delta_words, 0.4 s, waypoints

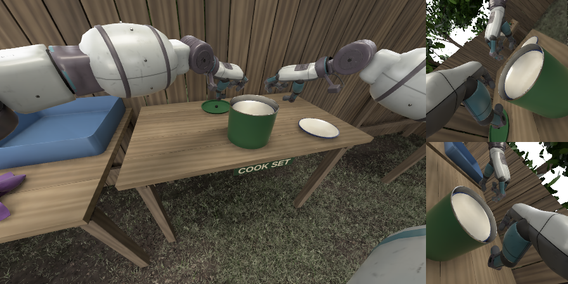R 280 235 612, -6 87 50, -85 -31 42, 30, tips 24 23 136, 24 94 138, 9 54 93. L 77 231 618, 8 86 51, -88 30 -38, 31, tips 24 -23 135, 24 -94 137, 9 -54 93. Base. Head -28 39. Camera 439, 0 63 77, 100 0 0

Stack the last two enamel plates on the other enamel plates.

R right 1 up 29 tipnear 8 open 1t500499500i500500500m500500500 L up 27 near 1 tipnear 9 open 1t499501500m500500500 B500500500 E500500
